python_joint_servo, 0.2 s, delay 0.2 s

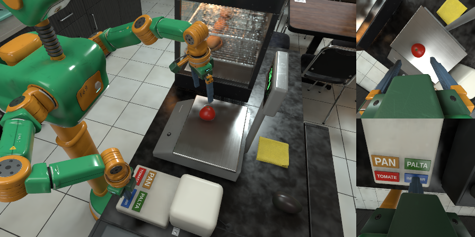R joints 106 56 -122 109 -87 70 -131, 348 -224 55, 0 0 -100, 0 -100 0, 0. L joints 117 5 -112 33 109 -98 71, 491 143 247, 16 14 -98, 73 -68 2, 80. Torso joints 867. Camera 584 -428 767, -20 62 -76, 95 32 1
right.servo_j([1.854, 0.985, -2.124, 1.895, -1.519, 1.219, -2.282])
right.gripper.move(0.000)
left.servo_j([2.039, 0.089, -1.947, 0.578, 1.898, -1.705, 1.241])
left.gripper.move(0.080)
torso.move(0.867)

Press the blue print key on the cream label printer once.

right.servo_j([1.975, 1.016, -2.057, 1.932, -1.421, 1.365, -2.291])
right.gripper.move(0.040)
left.servo_j([2.044, 0.094, -1.946, 0.590, 1.899, -1.706, 1.247])
